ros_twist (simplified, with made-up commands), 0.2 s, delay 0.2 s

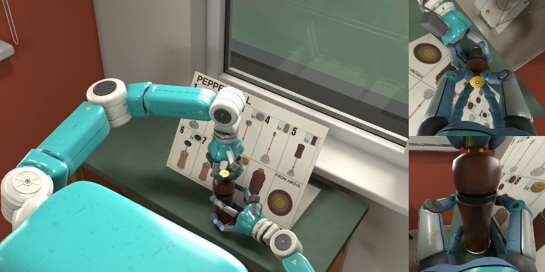R 449 51 72, 24 97 -7, 67 -22 -71, 76, tips 0 -48 123, 44 0 123, 0 41 123, -43 0 123. L 450 53 178, 0 1 -100, -100 4 0, 20, tips 0 18 122, 17 0 122, 0 -16 122, -17 0 122. Camera -353 -406 1121, 63 41 -66, 54 -84 0

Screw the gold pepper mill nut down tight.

right_twist: {linear: {x: 0.000, y: 0.000, z: 0.000}, angular: {x: 0.00, y: 0.00, z: 0.00}}
right_gripper: {position: 0.090}
right_thumb: {thumb_x: 0.000, thumb_y: -0.022, thumb_z: 0.001}
right_index: {index_x: 0.037, index_y: 0.000, index_z: 0.000}
right_middle: {middle_x: 0.000, middle_y: 0.038, middle_z: 0.000}
right_ring: {ring_x: -0.037, ring_y: 0.000, ring_z: 0.000}
left_twist: {linear: {x: 0.000, y: 0.000, z: 0.000}, angular: {x: 0.00, y: 0.00, z: 0.00}}
left_gripper: {position: 0.034}
left_thumb: {thumb_x: 0.000, thumb_y: 0.028, thumb_z: 0.001}
left_index: {index_x: 0.032, index_y: 0.000, index_z: 0.001}
left_middle: {middle_x: 0.000, middle_y: -0.033, middle_z: 0.002}
left_ring: {ring_x: -0.029, ring_y: 0.000, ring_z: 0.001}
